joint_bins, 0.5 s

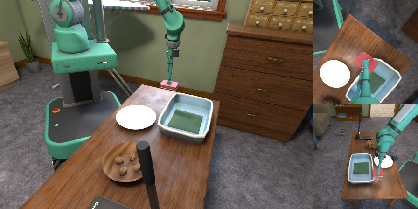R joints -58 19 36 88 -11 42 47, 332 433 562, 1 0 -100, 0 100 0, 0. Torso joints 331. Camera 1123 -33 1022, -75 38 -55, 42 91 5

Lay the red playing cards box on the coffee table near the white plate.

114 88 154 178 140 85 153 0 128
